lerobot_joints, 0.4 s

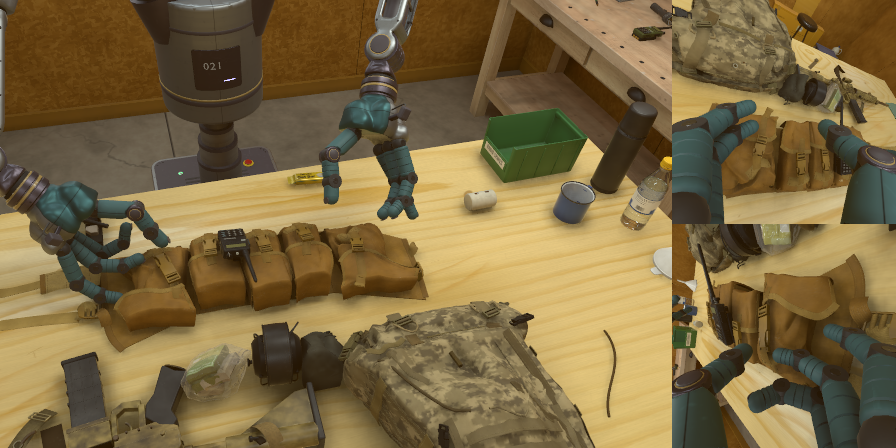R joints 27 64 2 59 36 56 37, 898 -306 67, 31 68 -67, 17 -73 -66, 36, tips 0 -70 232, 37 78 235, 0 -6 220, -37 -34 165. L joints 34 52 34 95 12 -6 51, 970 175 202, 74 -37 -56, -11 -89 44, 104, tips 0 75 232, 37 -58 235, 0 -57 235, -37 -164 207. Torso joints 222. Camera 1791 -217 1036, -65 27 -71, 31 95 7
{"right_j1.pos": 27.4, "right_j2.pos": 64.0, "right_j3.pos": 1.6, "right_j4.pos": 58.9, "right_j5.pos": 35.6, "right_j6.pos": 56.3, "right_j7.pos": 36.8, "right_grip.pos": 18, "right_thumb_x.pos": 0.0, "right_thumb_y.pos": -70.4, "right_thumb_z.pos": 231.9, "right_index_x.pos": 36.8, "right_index_y.pos": 78.2, "right_index_z.pos": 234.6, "right_middle_x.pos": 0.0, "right_middle_y.pos": -6.5, "right_middle_z.pos": 219.9, "right_ring_x.pos": -36.8, "right_ring_y.pos": -34.5, "right_ring_z.pos": 164.6, "left_j1.pos": 33.8, "left_j2.pos": 52.5, "left_j3.pos": 34.3, "left_j4.pos": 94.7, "left_j5.pos": 12.5, "left_j6.pos": -6.4, "left_j7.pos": 51.2, "left_grip.pos": 52, "left_thumb_x.pos": 0.0, "left_thumb_y.pos": 75.0, "left_thumb_z.pos": 232.0, "left_index_x.pos": 36.8, "left_index_y.pos": -58.5, "left_index_z.pos": 234.8, "left_middle_x.pos": 0.0, "left_middle_y.pos": -57.2, "left_middle_z.pos": 234.8, "left_ring_x.pos": -36.8, "left_ring_y.pos": -164.1, "left_ring_z.pos": 206.6, "t1.pos": 222.3}

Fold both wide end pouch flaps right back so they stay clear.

{"right_j1.pos": 26.8, "right_j2.pos": 64.5, "right_j3.pos": 1.5, "right_j4.pos": 58.2, "right_j5.pos": 35.6, "right_j6.pos": 56.0, "right_j7.pos": 37.4, "right_grip.pos": 18, "right_thumb_x.pos": 0.0, "right_thumb_y.pos": -71.0, "right_thumb_z.pos": 231.9, "right_index_x.pos": 36.9, "right_index_y.pos": 77.9, "right_index_z.pos": 234.6, "right_middle_x.pos": 0.0, "right_middle_y.pos": -7.0, "right_middle_z.pos": 219.8, "right_ring_x.pos": -36.9, "right_ring_y.pos": -34.6, "right_ring_z.pos": 163.9, "left_j1.pos": 40.5, "left_j2.pos": 58.2, "left_j3.pos": 44.7, "left_j4.pos": 98.4, "left_j5.pos": 7.1, "left_j6.pos": -17.1, "left_j7.pos": 51.0, "left_grip.pos": 35, "left_thumb_x.pos": 0.0, "left_thumb_y.pos": 57.0, "left_thumb_z.pos": 232.1, "left_index_x.pos": 36.9, "left_index_y.pos": -38.4, "left_index_z.pos": 234.9, "left_middle_x.pos": 0.0, "left_middle_y.pos": -38.2, "left_middle_z.pos": 234.8, "left_ring_x.pos": -36.9, "left_ring_y.pos": -163.7, "left_ring_z.pos": 207.2, "t1.pos": 222.3}
